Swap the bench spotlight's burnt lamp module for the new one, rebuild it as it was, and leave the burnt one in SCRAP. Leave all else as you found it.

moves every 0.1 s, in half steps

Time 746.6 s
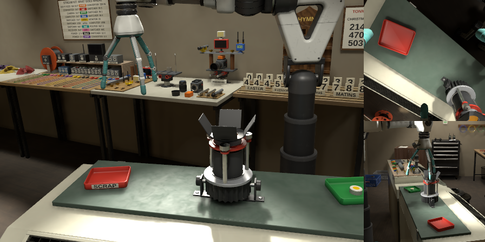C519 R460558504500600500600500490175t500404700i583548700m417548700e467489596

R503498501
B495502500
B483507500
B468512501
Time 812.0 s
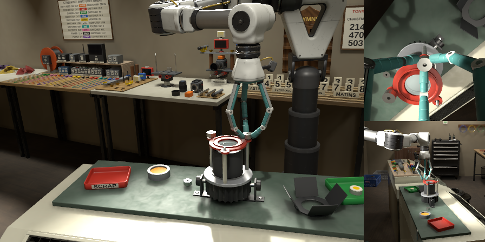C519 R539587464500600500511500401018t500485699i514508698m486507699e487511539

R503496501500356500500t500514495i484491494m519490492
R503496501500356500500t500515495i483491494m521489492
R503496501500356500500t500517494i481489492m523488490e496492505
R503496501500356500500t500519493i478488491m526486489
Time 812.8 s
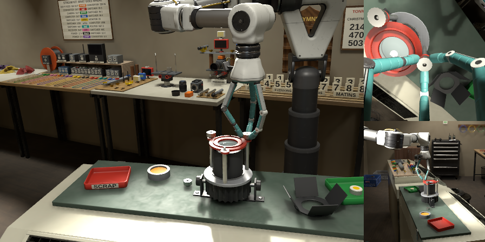C519 R539587464500600500599500516018t500485698i514507698m486508699e487510539

R505496502500354500500
R505496502500356500500
R505496502499356498500
R504496503499356498500e497494504
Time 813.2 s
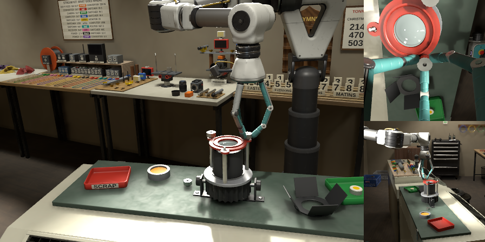C519 R539587464500600500556500583018t500485698i514507698m487508699e487509539

R505496504500356500500i477489490m524485489
R505496504500356500500
R505496504500356500500t500515495i480491492m520486491
R505496504500356500500t500517494i478490491m523485490e496490505
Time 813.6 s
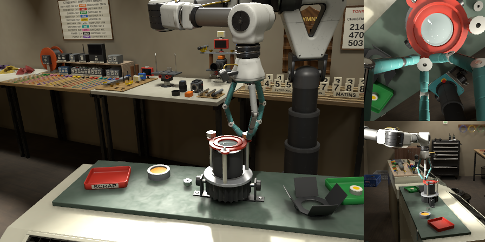C519 R539586464500600500478500597018t500485698i514507698m486507699e487508539

R505496504500380500500t500518493i477489490m524485489
R505496504500422500500
hold
hold
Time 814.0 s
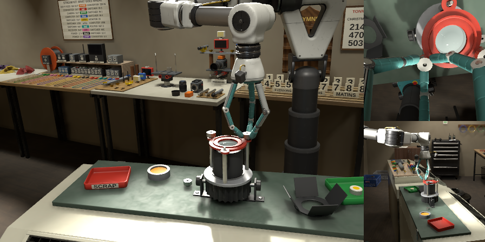C519 R539586464500600500438500579018t500485698i514507698m486507699e487507539

hold
hold
R502496504500502500500t500514495i482491493m519488492
R502496504500512500500t500505499i494497498m506496498
R502496504500552500500t500499500i501500500m499500500
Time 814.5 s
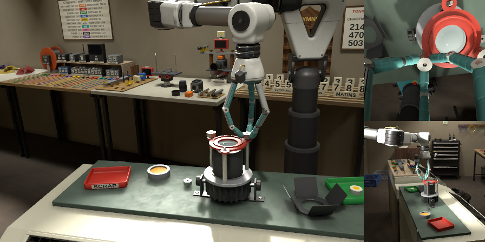C519 R539586464500600500440500580019t500484699i515507698m486508699e487507539

R504496503498596501500t500499500i501501500m499501500
R504496503498628501500t500498500i501501500m498500500
R504498503500642500500t500498500i501502500m498500500e499506503
R502498504500646500500t500497500i501502500m497501500
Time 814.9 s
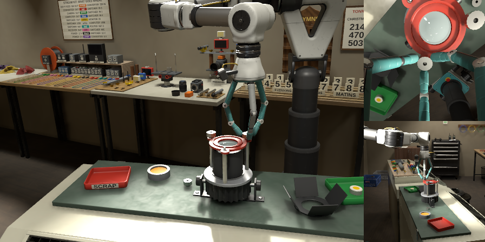C519 R539586464500600500505500600025t500482699i517509699m484509699e487508539

R502498504500648500500m498501500
R502498504500648500500m498501500
R502498504500648500500t500498500i501501500m499501500e497500504
R503498501500648500500m499501500
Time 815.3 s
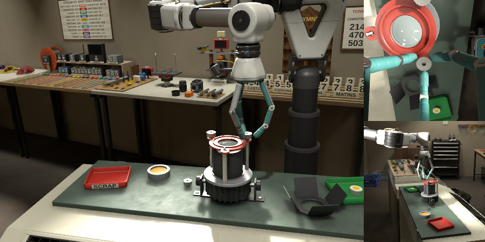C519 R539586464500600500578500563029t500479699i518510699m481510699e487509539

R503496501500648500500t500498501i502501501m499501500
R503498501500648500500
R502498504500648500500
R504498503500648500500t500499500e499506503
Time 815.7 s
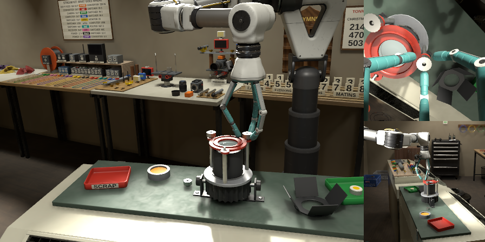C519 R539586464500600500599500484032t500478700i520511700m480511699e487510539

R504496503500648500500
R503496501500648500500
R503498501500648500500
R501498502500648500500e499506503
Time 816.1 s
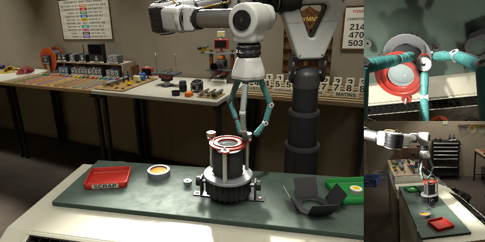C519 R539586464500600500563500422033t500477699i520511700m480511699e487511539

R502498504500648500500
R503496501500648500500
R504496503500648500500e497504506
R503498501500648500500
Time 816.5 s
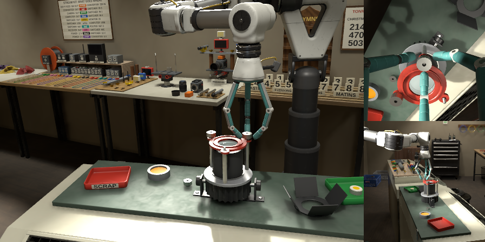C519 R539586464500600500484500401033t500477699i520511700m480511699e487512539

R502498504500648500500
R501498502500648500500
R504498503500648500500e497504506
R503496501500648500500
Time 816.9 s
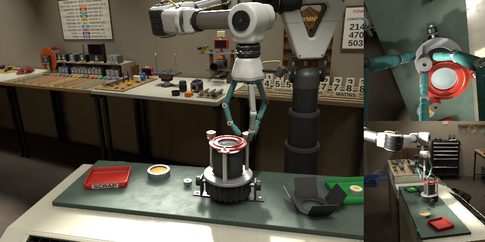C519 R539586464500600500411500455033t500477699i520511700m480511699e487513539

R504496503500640500500
R501496502500600500500
R502498504500556500500
hold
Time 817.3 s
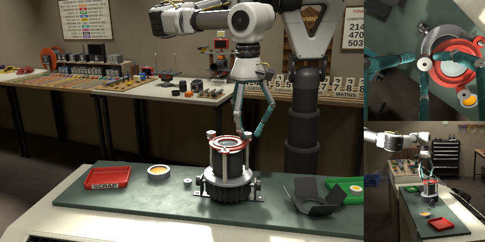C519 R539586464501600500400501506033t500477699i520511700m480511699e487514540

hold
hold
hold
Rt500505500i495498500m504498500
R503498501498498501500
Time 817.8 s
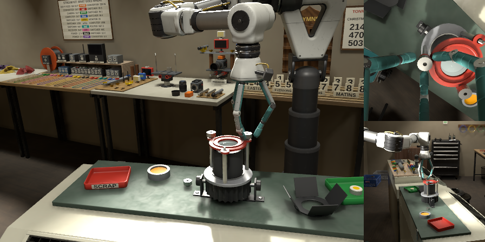C519 R539586464501600500400501508028t500480699i517510700m482510699e487514540

R503498501498494501500t500505500i495498500m504498500
R503498501500482500500t500505500i496497500m504498500
R504496503500444500500m504498500
R504496503500402500500t500504498i494496497m505497498e498492501
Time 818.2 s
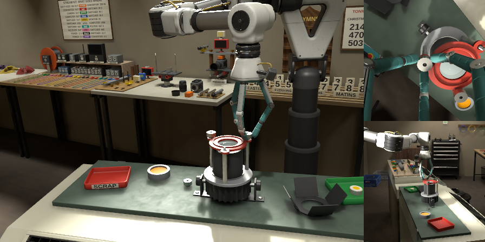C519 R539586464501600500400501491021t500484700i514509700m484508700e487514540

R502498504500372500500t500508497i489493495m511494496
R501498502500358500500t500508497i488492495m513495495
R503496501500354500500m513496496
R503496501498352501500m512497496e498492501
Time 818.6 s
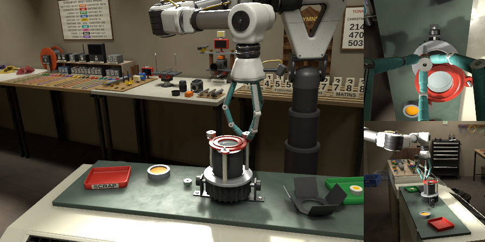C519 R539586464500600501436501423019t500485699i513509699m485507699e487513539

R503496501498352501500
R503496501498354501500i489492496m513498496
R503496501500354500500e498492501
R503496501500352500500t500510497i487490495m516497495
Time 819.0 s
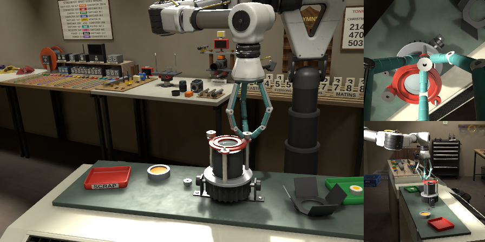C519 R539586464500600500514500401019t500485699i514508699m485507699e487512539

R503496501500352500500t500511496i485489493m517496494
R505496502500352500500i484489493m518495494
R505496502500352500500i483490493e498492501
R505496502500352500500
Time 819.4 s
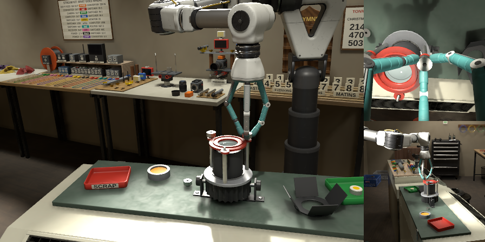C519 R539586464500600500583500444018t500485698i514508699m486507699e487511539

R505496502500352500500m518496494
R505496502500354500500
R505496502500352500500e498492501
R505496504500352500500
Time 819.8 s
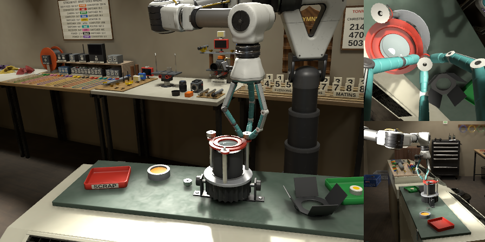C519 R539586464500600500599500513018t500485698i514508699m486507699e487510539

R505496504500352500500
R505496504500352500500
R505496504500354500500e496490505
R505496504500352500500
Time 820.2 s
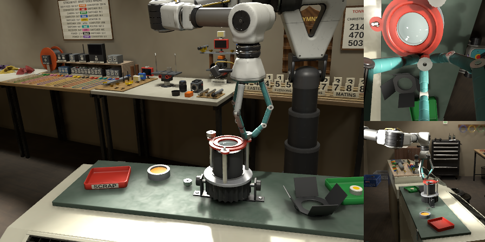C519 R539586464500600500548500588018t500485698i514508699m486507699e487509539

R505496504500352500500
R502496504500352500500
R502496504500354500500
R502496504500360500500e495494507
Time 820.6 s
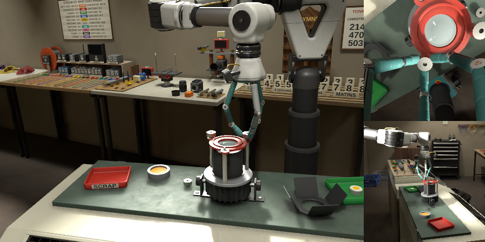C519 R539586464500600500467500594018t500485698i514508699m487507699e487508539

R502496504500400500500t500506498i488493495m513499496
R502496504500444500500
Ri487492495
Rm512499496
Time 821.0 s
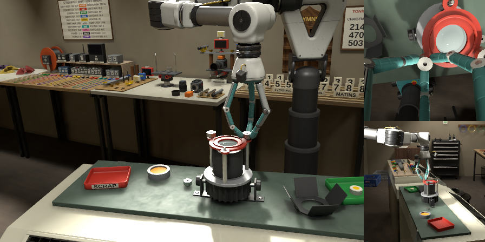C519 R539586464500600500437500578019t500484698i515508699m487508699e487507539

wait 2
Rt500503499i493496498m506499498
R501496502500510500500t500501500i500500501m500500501
R501496502500550500500t500499500i501501500m499501500
R501496502500594500500t500498500i501501500m499501500
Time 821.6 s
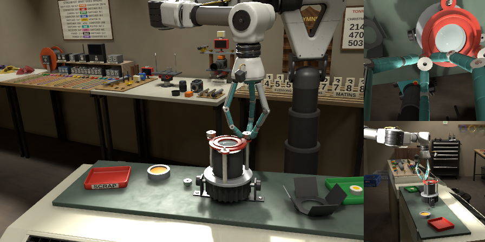C519 R539586464500600500443500582022t500483699i516508700m486509700e487507539

R501498502500628500500i502501499m499501499
R504498503500642500500t500498500i502501500m498501500e499506503
R504498503500646500500t500498500i502502500m497501500
R504496503500648500500m498501500
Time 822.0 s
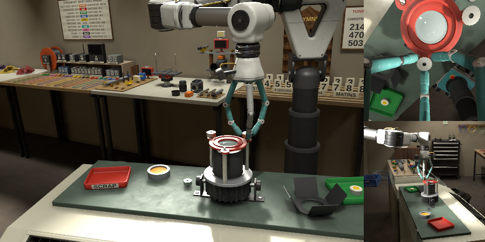C519 R539586464501600500514500599027t500481699i518509699m484510699e487508539

R504498503500648500500t500498500i502501500m497501500e497500504
R504498503501648502500i501501500
R503498501501648502500t500498501
R503496501501648502500
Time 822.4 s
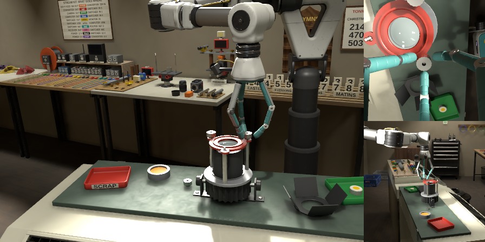C519 R539586464500600500583500555031t500478699i520511700m481511699e487509539

R503496501500648500500
R504498503500648500500t500499500e499506503
R502498504500648500500
R502498504500648500500
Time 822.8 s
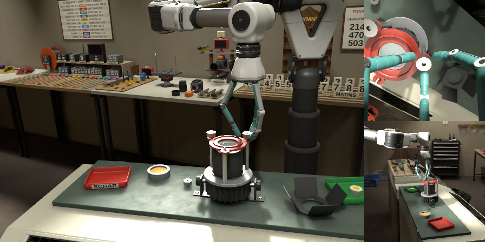C519 R539586464500600500597500475032t500477700i519511700m481511699e487510539

R503496501500648500500
R503496501500648500500e499504503
R503498501500648500500
R504498503500648500500
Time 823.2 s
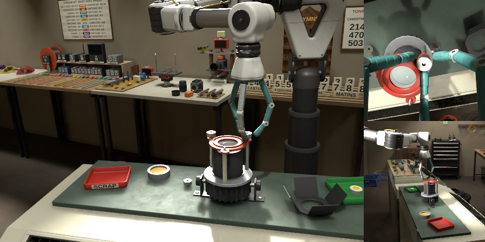C519 R539586464500600500546500411032t500477700i519511700m481511699e487511539

R502498504500648500500
R502496504500648500500e499506503
R501498502500648500500
R504498503500648500500
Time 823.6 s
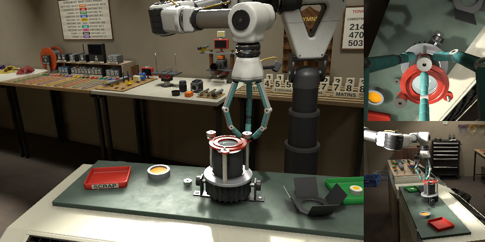C519 R539586464500600500465500406032t500477700i519511700m481511699e487512540

R503498501500648500500e499504503
R504496503500648500500
R503496501500648500500
R504498503500640500500
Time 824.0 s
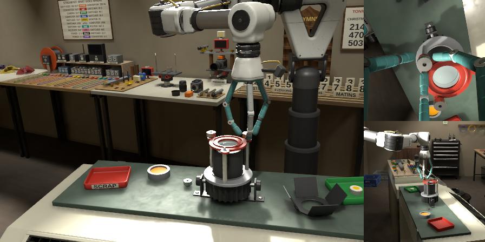C519 R539586464500600500411500454032t500477700i519511700m481511699e487513540

R502498504500600500500
R502498504500556500500
hold
hold
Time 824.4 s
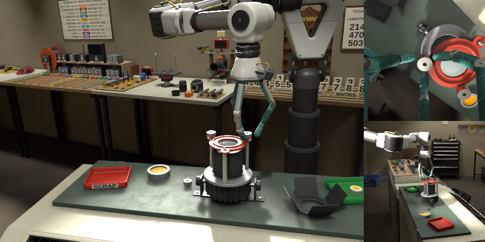C519 R539586464501600500400501507032t500477700i519511700m481511699e487514540

hold
hold
Rt500505500i496498500m503498501
R503498501501498502500e496490502
R503498501501494502500t500505500i496498500m504498500e496490502
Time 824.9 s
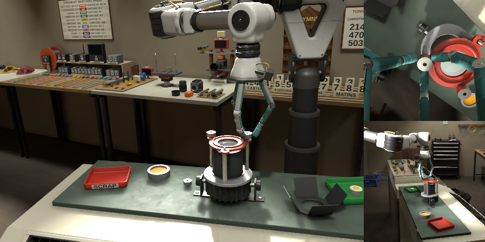C519 R539586464500600500400500507025t500481700i516509700m483509700e487514540

R503496501500482500500t500505500i496498500m505497500e498494501
R504498503500444500500t500503499i496498499m505498499
R504496503500404500500t500507497i491494496m510494496
R502498504500372500500t500510496i486491494m516492493
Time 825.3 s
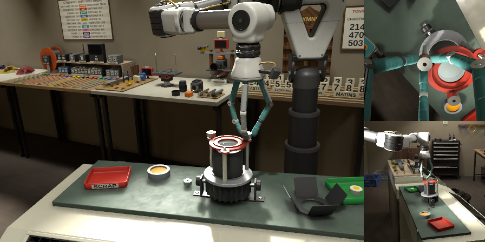C519 R539586464500600500404500473020t500485699i514509699m485507699e487513539

R503496501500358500500t500508497i488492495m514494495e498494501
R503496501500354500500t500507498i489492496m513496496
R503496501500352500500
R503496501500352500500e498492501
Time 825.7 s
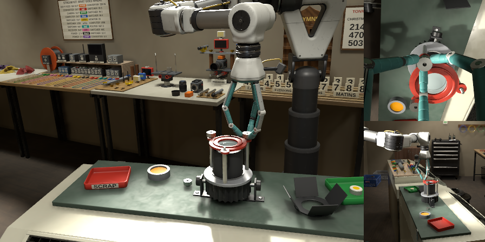C519 R539586464500600500454500411019t500485698i514509699m485507699e487512539

R504496503500352500500i490492496m513497496
R504496503500354500500t500508498i489491496m514496496
R504496503500354500500e496490505
R505496502500354500500
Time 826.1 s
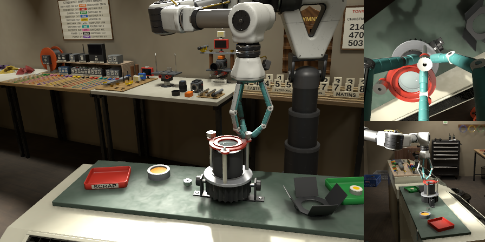C519 R539586464500600500535500406019t500485699i514508699m485507699e487511539

R505496502500352500500t500509497i487490494m516495494
R505496502500352500500t500511496i485489493m518495493
R504496503500352500500t500512496i484489493m519494493
R504496503500352500500e496490505
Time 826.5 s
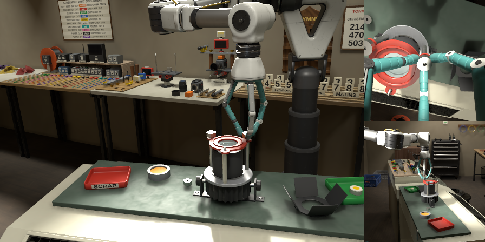C519 R539586464500600500593500463018t500485699i514508699m486507699e487510539

R505496504500352500500
R504496503500354500500
R504496503500354500500
R504496503500354500500
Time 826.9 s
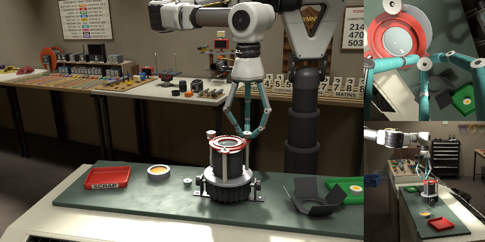C519 R539586464500600500594500534018t500485699i514508699m486507699e487509539

R504496503500352500500t500509497i487491495m515497495e496490505
R504496503500352500500t500507498i489493496m513498496
R502496504500352500500
R502496504500354500500m512497496
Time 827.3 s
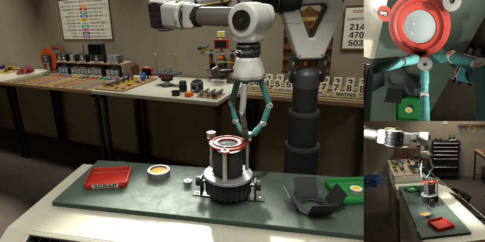C519 R539586464500600500528500596019t500485699i515508699m487508699e487508539

R502496504500354500500
R502496504500354500500e497494504
R502496504500360500500
R501496502500398500500
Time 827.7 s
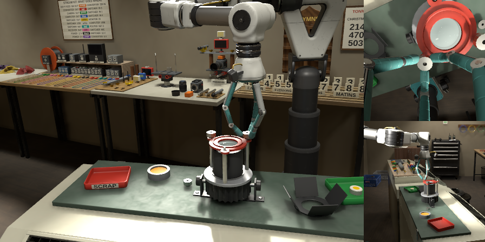C519 R539586464500600501450500587019t500485699i515508699m487508699e487507539

hold
hold
R501496502498494501500
hold
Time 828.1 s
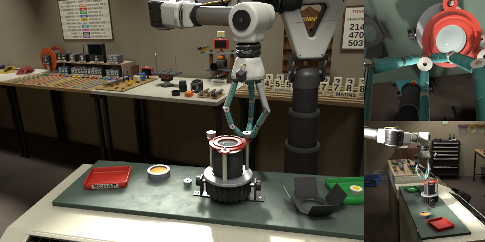C519 R539586464500600500437500578019t500485699i515508699m486508699e487507539

hold
Rt500508497i486492494m514495495
R501496502500502500500t500504499i493496498m507497498
R501496502500504500500t500500501i500500501m500501500
R501496502500528500500t500499500i501500500m499501500
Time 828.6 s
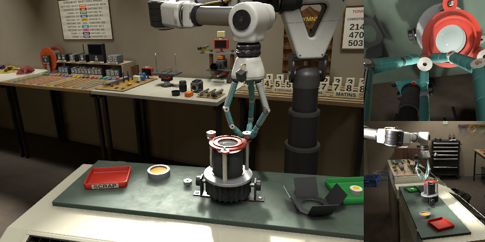C519 R539586464500600500438500578020t500484699i515508700m486508699e487507539

R503498501500572500500t500499500i502501500m499501500
R504498503500612500500t500498499i502501499m499501499e497500504
R504498503500636500500t500498500i503502500m498501500
R504496503500644500500t500497500i503502500m497502500
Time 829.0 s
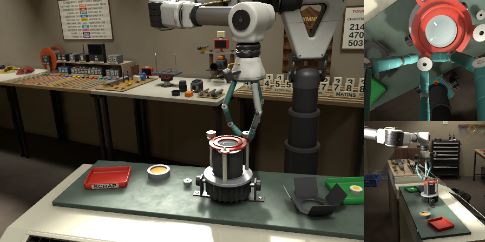C519 R539586464500600500483500599025t500481699i518509699m484510699e487507539

R504498503500648500500t500497500m497502500
R504498503500648500500t500497500
R502498504500648500500e499506503
R502496504500648500500i500501500m499500500
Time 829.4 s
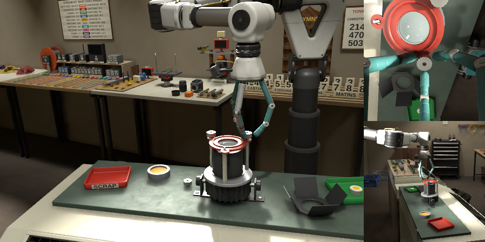C519 R539586464500600500562500579032t500478699i520511699m481511699e487509539

R503496501500648500500
R503498501500648500500e499506503
R503498501500648500500
R504498503500648500500
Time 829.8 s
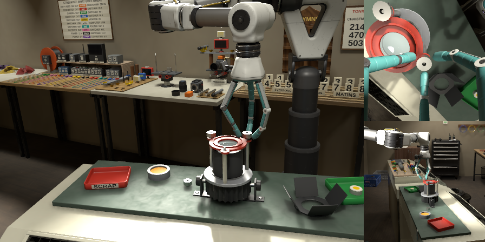C519 R539586464500600500600500507032t500478699i519511699m480511699e487509539

R504498503500648500500e497500504
R504498503500648500500
R503496501500648500500
R503496501500648500500
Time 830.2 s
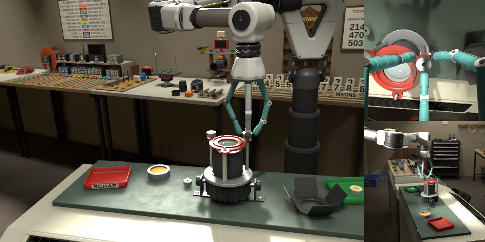C519 R539586464500600500572500430032t500478699i519511699m480511699e487510539

R501496502500648500500
R502498504500648500500e499504503
R502498504500648500500
R504498503500648500500
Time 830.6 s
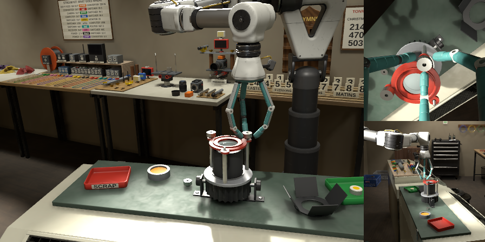C519 R539586464500600500507500400032t500478699i519511699m480511699e487511539

R503498501500648500500
R503498501500648500500
R503496501500648500500e499504503
R502498504500648500500
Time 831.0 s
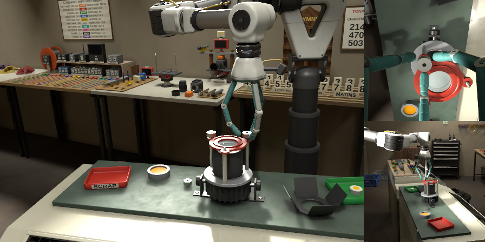C519 R539586464500600500423500436032t500478699i519511699m480511699e487513539

R502496504500648500500
R502498504500622500500
R502498504500578500500
R503498501
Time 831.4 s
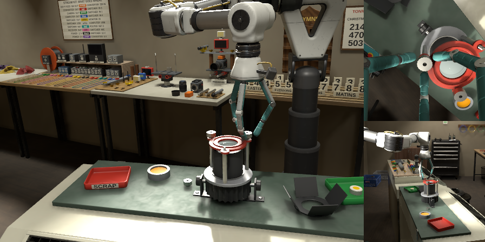C519 R539586464500600500400500502032t500478699i519511699m480511699e487514540

hold
hold
hold
Rt500501500i498499500m501499500
Rt500507500i496498500m503498500
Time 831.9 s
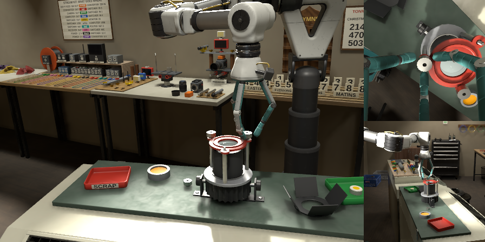C519 R539586464500600500400500507031t500478699i519511699m481511699e487514540

R502496504500494500500t500508500
R502496504500482500500t500503500i496497500m503498500
R502498504500444500500t500499500i496497500m503498500e498494501
R502498504500404500500m503498500
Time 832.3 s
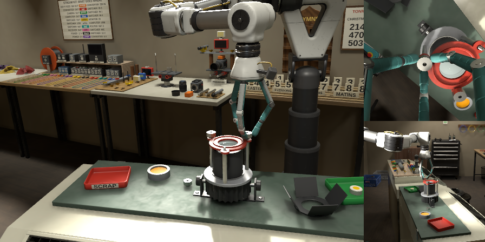C519 R539586464500600500401500490022t500483699i515509700m484508699e487513540

R504498503500372500500i501500500m504499501
R504498503500358500500t500503499i495496498m504498499e496488502
R504498503498354501500t500508498i488492496m509496497
R503496501498354501500t500513496i482489493m515492493
